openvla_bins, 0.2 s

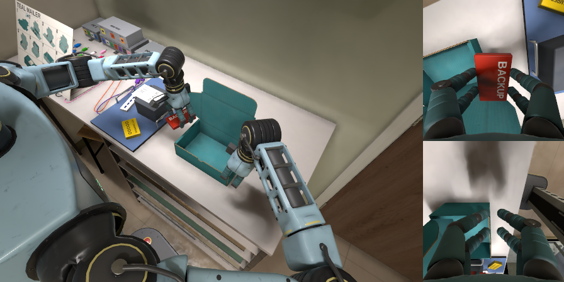R 67 100 675, -18 52 84, -57 64 -52, 12, tips 19 -14 131, 19 14 131, -19 14 131, -19 -14 131. L -109 -87 804, 2 57 82, -60 -65 46, 50, tips 19 32 131, 19 -34 131, -19 -34 131, -19 33 131. Base. Camera 1591, 3 -61 -80

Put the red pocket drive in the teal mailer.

128 128 128 128 128 128 27 128 128 128 128 128 128 128 128 128 128 128 128 162 153 123 128 121 118 80 128 128 128 128 128 128 128 128 128 128 128 128 128 128 128
